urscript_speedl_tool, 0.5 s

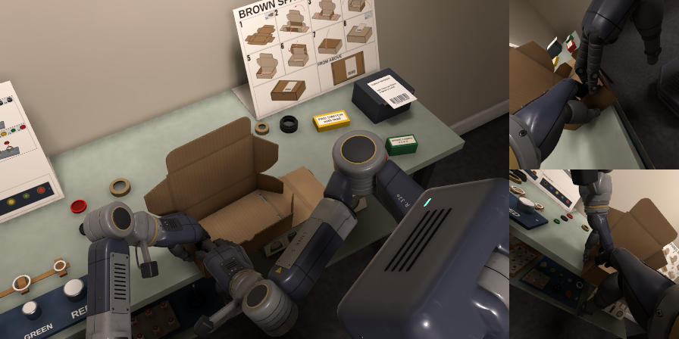R -95 901 486, -17 95 26, -49 -31 81, 96, tips 15 -12 123, 23 108 123, 4 106 125, -13 106 122, -28 104 102. L -153 931 556, 6 100 4, -87 7 -48, 5, tips 15 -45 124, 21 -65 125, 5 -64 125, -13 -63 121, -28 -63 109. Base. Camera 1758, -2 76 65, 100 2 0

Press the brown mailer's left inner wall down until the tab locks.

speedl(in_tool([-0.004, -0.003, 0.009, 0.00, 0.00, 0.00]), a=5) # right
rq_move(16) # right
set_thumb([0.000, 0.000, 0.000]) # right
set_index([-0.003, -0.001, -0.001]) # right
set_middle([0.000, 0.000, 0.000]) # right
set_ring([0.000, 0.000, 0.000]) # right
set_little([0.000, 0.000, 0.000]) # right
speedl(in_tool([0.000, 0.000, 0.000, 0.00, 0.00, 0.00]), a=5) # left
rq_move(254) # left
set_thumb([0.000, 0.002, 0.002]) # left
set_index([0.000, 0.000, 0.000]) # left
set_middle([0.000, 0.000, 0.000]) # left
set_ring([0.000, -0.002, 0.001]) # left
set_little([0.000, 0.000, 0.000]) # left
set_base([0.000, 0.000, 0.000])
